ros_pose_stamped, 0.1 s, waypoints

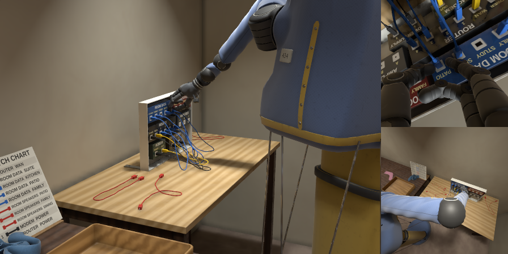R 46 -1082 1102, 51 -54 -67, 86 25 45, 0, tips 0 -30 174, 15 10 180, -15 -25 119. Base. Camera 1081 1088 1573, -45 -86 -23, -88 47 0
pose: {position: {x: 0.0456, y: -1.0816, z: 1.1025}, orientation: {x: 0.611, y: 0.679, z: -0.036, w: 0.405}}
gripper: {position: 0.0000}
thumb: {thumb_x: 0.0000, thumb_y: -0.0299, thumb_z: 0.1735}
index: {index_x: 0.0152, index_y: 0.0103, index_z: 0.1798}
middle: {middle_x: -0.0152, middle_y: -0.0254, middle_z: 0.1188}
base: {forward: 0.0000, left: 0.0000, turn_left: 0.000}

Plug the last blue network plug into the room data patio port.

pose: {position: {x: 0.0467, y: -1.0833, z: 1.1010}, orientation: {x: 0.611, y: 0.678, z: -0.037, w: 0.406}}
gripper: {position: 0.0046}
thumb: {thumb_x: 0.0000, thumb_y: -0.0286, thumb_z: 0.1732}
index: {index_x: 0.0152, index_y: 0.0224, index_z: 0.1796}
middle: {middle_x: -0.0152, middle_y: -0.0254, middle_z: 0.1186}
base: {forward: 0.0000, left: -0.0001, turn_left: 0.000}
